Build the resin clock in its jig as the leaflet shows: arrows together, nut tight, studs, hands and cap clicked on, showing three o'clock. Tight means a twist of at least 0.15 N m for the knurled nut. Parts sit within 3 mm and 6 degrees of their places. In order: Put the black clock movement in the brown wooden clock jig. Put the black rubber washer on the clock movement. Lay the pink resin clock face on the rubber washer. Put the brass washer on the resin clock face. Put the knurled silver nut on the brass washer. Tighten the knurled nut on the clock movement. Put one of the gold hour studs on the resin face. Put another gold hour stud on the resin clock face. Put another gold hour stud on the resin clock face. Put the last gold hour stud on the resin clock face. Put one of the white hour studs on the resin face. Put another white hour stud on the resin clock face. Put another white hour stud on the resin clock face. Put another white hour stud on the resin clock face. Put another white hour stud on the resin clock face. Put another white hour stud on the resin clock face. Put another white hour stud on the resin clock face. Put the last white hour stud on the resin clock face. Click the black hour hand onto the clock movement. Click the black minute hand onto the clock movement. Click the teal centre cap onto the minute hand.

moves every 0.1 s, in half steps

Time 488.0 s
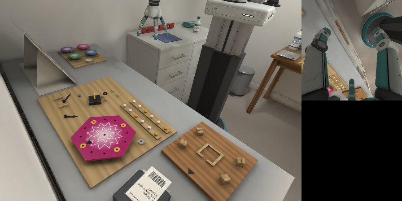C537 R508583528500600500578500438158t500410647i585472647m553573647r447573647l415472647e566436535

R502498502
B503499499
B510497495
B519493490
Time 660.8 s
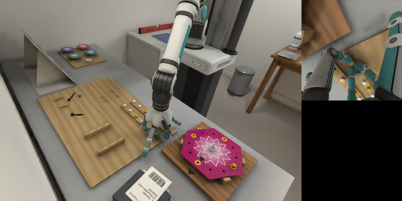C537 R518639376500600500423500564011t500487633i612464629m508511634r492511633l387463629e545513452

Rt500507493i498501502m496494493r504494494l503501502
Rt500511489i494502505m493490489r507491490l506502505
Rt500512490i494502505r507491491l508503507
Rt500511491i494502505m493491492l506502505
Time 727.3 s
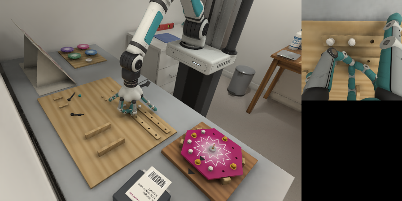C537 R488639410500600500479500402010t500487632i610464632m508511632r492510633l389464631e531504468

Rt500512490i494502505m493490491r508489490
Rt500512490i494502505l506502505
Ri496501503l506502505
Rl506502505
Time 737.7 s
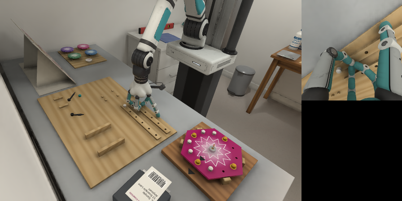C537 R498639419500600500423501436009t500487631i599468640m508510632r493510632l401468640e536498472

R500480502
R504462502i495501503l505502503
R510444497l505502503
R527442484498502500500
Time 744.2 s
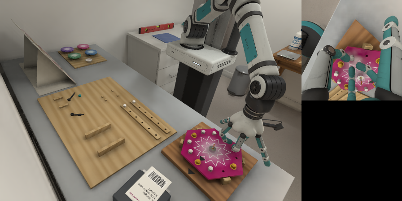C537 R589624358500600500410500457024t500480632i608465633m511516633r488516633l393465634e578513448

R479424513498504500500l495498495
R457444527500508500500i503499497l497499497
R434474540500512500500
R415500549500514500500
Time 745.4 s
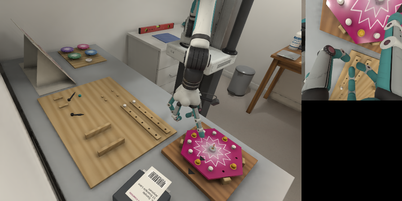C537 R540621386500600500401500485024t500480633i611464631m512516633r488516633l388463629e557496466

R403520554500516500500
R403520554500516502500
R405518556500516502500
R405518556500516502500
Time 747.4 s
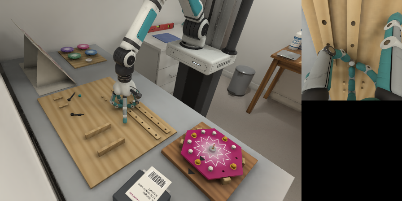C537 R481639418500600500402500519022t500481633i611464631m511515633r489516633l388463629e528503472

Rt500505500m497496500
Rt500505500m497496500r503496500
Rt500505500m497496500r503496500
Rt500505500m497496500r503496500
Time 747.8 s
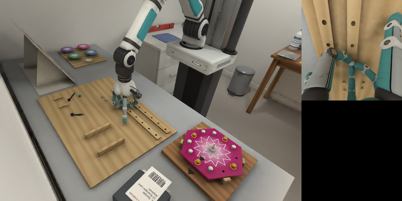C537 R481639418500600500402500519012t500487633i611464631m508511634r492512633l388463629e528503472

Rt500502498i501499499m498498498r501498498
Rt500507493i499500501m496494493r504495494l504501503
Rt500511489i496501503m493490490r506491490l506502505
Rt500513489i493502506m493490490r507490491l506502505
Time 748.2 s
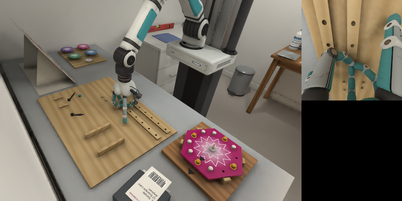C537 R481639418500600500402500519010t500488632i609465633m507511632r492511632l392465633e528503472

Rt500512490i494502505m493490491r507491492l506502505
Ri494502505l506502505
Ri494502505l506502504
Rl506502504
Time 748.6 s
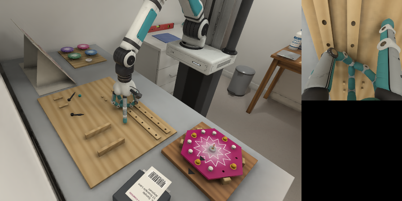C537 R481639418500600500402500519010t500488632i602467639m507511632r492511632l399467638e528503472

Rl506502504
R500496502l507502504
R500486502l507502504
R502474502l507502504
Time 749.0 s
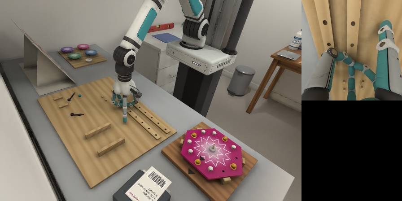C537 R481637418500600500402500519010t500488632i600467640m507511632r492511632l406469643e528503472

R510458497
R521448489
R543456473
R566474460
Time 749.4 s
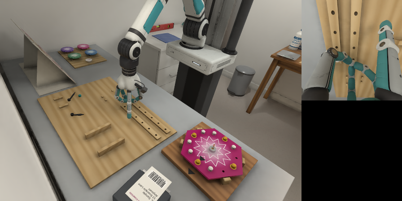C537 R487629414500600500402500519010t500488632i600467640m507511632r492511632l410470645e534498474

R581486449500502500500
R587488445
R589488445
R589488445
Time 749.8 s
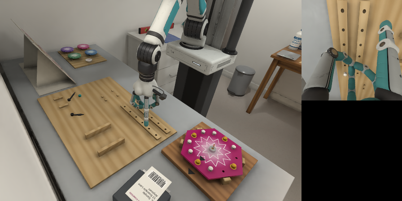C537 R506627402500600500402499520010t500488632i600467640m507511632r492511632l410470645e542497470

R589490445
R589490445500502498500
R591488445
R591488445
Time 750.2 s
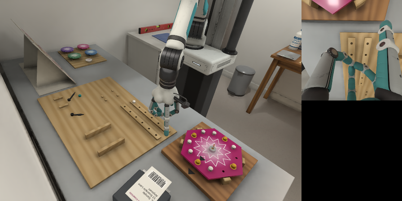C537 R525625389500600500402500521010t500488632i600467640m507511632r492511632l410470645e550498465

R589490443
R589490445498502500500
R589488445
R589488445
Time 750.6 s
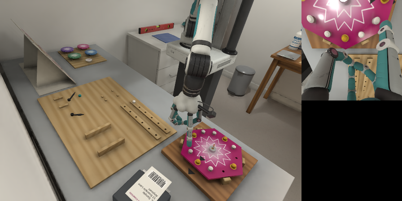C537 R544623377499600500402499522010t500488632i600467640m507511632r492511632l410470645e558501460

R589488445
R589490445500502498500
R589490445
R589490445
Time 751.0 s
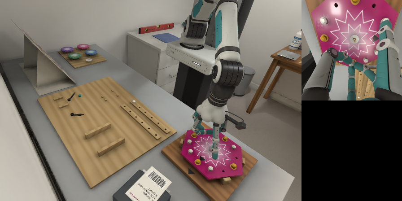C537 R563621364500600501403500523010t500488632i600467640m507511632r492511632l410470645e566506453

R591488445
R589488445
R585492447498502500500
R577500451
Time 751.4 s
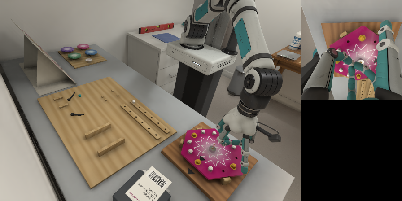C537 R582619352500600500403500524010t500488632i600467640m507511632r492511632l410470645e574515446

R558520465
R537538480
R516540493
R504530500
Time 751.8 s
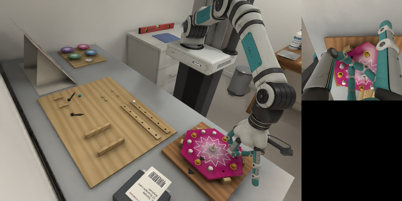C537 R589627347500600500403500524010t500488632i600467640m507511632r492511632l410470645e578524441

R500514502
hold
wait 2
R500502502
R500508502
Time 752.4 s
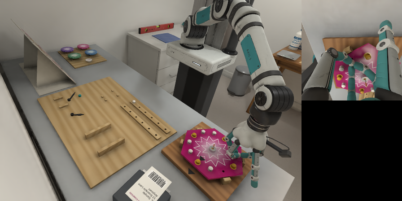C537 R589628347500600500403500524010t500488632i600467640m507511632r492511632l410470645e578525441

R500510502
R500508502
hold
hold
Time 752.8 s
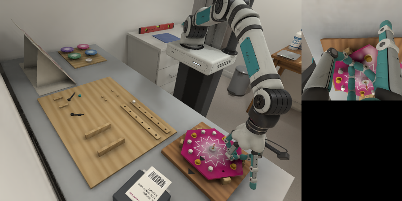C537 R589631347500600500403500524010t500488632i600467640m507511632r492511632l410470645e578526440

hold
R500502504t500513489m493488490r509490490l501501500
R500508504
R500512502t500514488m492488489
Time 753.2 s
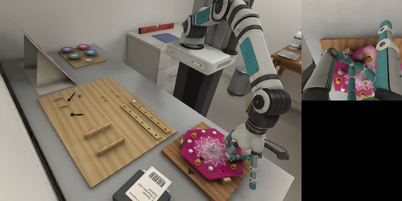C537 R589631347500600499403500524010t500488632i600467640m508511632r492511632l411471645e578526440

R500516502
hold
hold
R500506504
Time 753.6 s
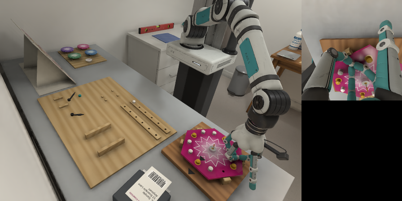C537 R589632347500600499403500524010t500488631i600467640m507511632r492511632l411471645e578526440

R500500504
R500494504
R500490502
R500490502
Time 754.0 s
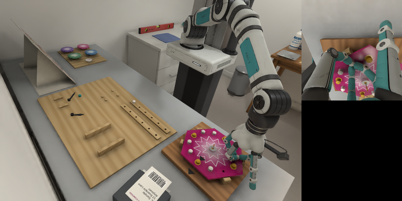C537 R589631347500600500403500524010t500488632i600467640m507511632r492511632l411471645e578526440

hold
hold
R500494504t500513489r510489489
hold
hold
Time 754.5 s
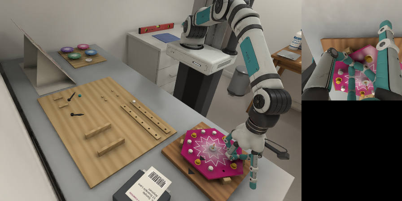C537 R589631347500600500403500524010t500488632i600467640m507511632r492511632l411471645e578525440

R500500502t500510492m494490492r507492492
R500502502t500504497m498496497r503497497
Rt500499500m500501500r500501500
hold
Rt500499500m501501500r499501500
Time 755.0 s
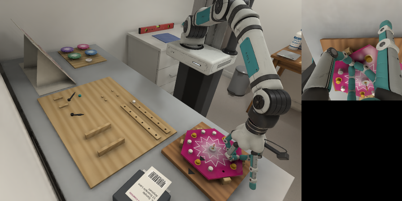C537 R589631347500600500403500524013t500486632i600467640m508512633r491513633l411471645e578526440

Rt500499499
Rt500497499i501500499m502502499r498502499l498499499
R500492504t500494500i505499496m503504500r497504500l491497495
R500482504i508498494l487496493
R498470504i510497492l483494490
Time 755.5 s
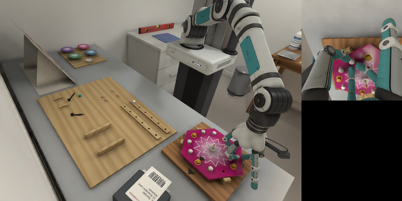C537 R589629347500600500403500524023t500481632i606466636m511516633r488516632l401468640e578525440

R492452508500502500500i508497493m501501500l486495491
R485440515500504500500l490497492
R464454532500510500500i503499497l495498495
R443478549500516500500l496499496
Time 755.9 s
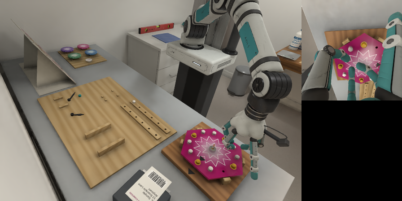C537 R583620352500600500404500529024t500480632i612464630m512516633r488517633l391465633e576517445

R427496560500522500500l498499498
R422506567500524500500
R416512571502524500500
R416512571502524500500l496499496
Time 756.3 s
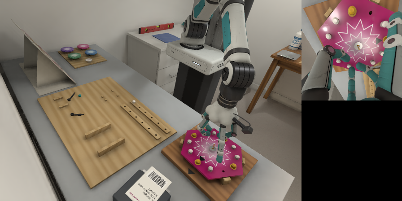C537 R566622366500600500411500545024t500480632i612464630m512516633r488517633l391464633e569507453

R416510571500524500500
R416510571500524500500
R416512571500524502500l498499498
R418512571500524502500
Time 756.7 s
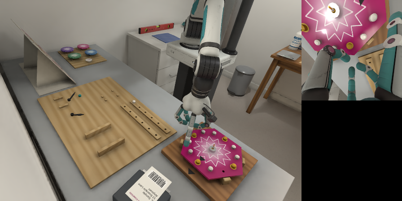C537 R548624380500600499420500560024t500480632i612464630m512516633r488517633l391465633e561500460

R418510571500524500500
R416510571502524500500l496499496
R416512571502524502500
R416512569500524502500
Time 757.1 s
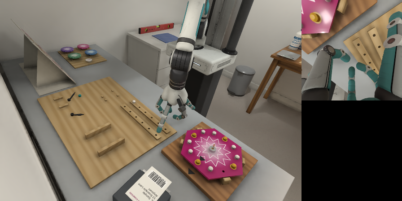C537 R530627395500600500432500574024t500480632i612464630m512516633r488517633l391465633e554496467

R418512569500524500500l498499498
R418510569500524500500
R416512571500524502500
R416512571500524502500l496499496
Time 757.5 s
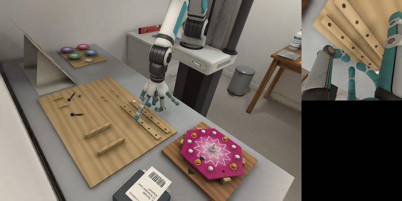C537 R512630410500600499447501585024t500480632i612464630m512516633r488517633l391464633e546494472

R418512571502524500500
R418510569502524500500
R424510565500522502500
R435512558500520502500
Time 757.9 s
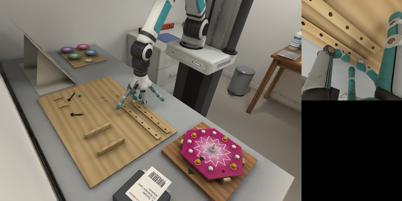C537 R496633423500600499462501592024t500480632i612464630m512516633r488517633l391465633e538494477

R456518539500512502500
R477524521500506502500
R492526508
R498520504
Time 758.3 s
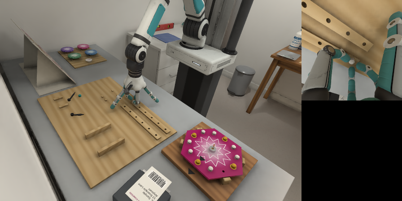C537 R491638427500600500466500594024t500480632i612464630m512516633r488517633l391465633e534497477

R500510502500500500500
hold
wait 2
Rt500503501m498497500r502497500
Rt500504501m497496500r503496500
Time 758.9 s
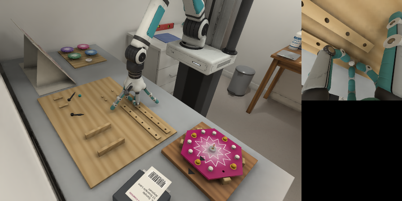C537 R491639427500600500466500594023t500481632i612464630m511516633r488516633l391465633e533497476

Rt500505500m497496500r503496500
Rt500505500m497495500r503496500
Rt500505500m497495500r503496500
Rt500505500m497495500r503496500
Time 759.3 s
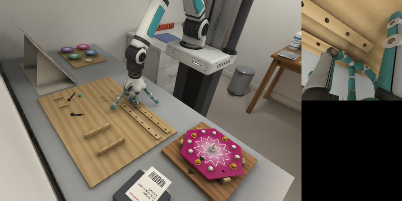C537 R491639427500600500466500594012t500486633i612464630m508511634r491512633l391465633e533497476

Rt500503498m498498498r502498498
Rt500507493i496501503m496494493r504494494l499500499
Rt500512489i494502505m493490489r507491490l502501501
Rt500513488i494502505m492489489r507490490l504501503
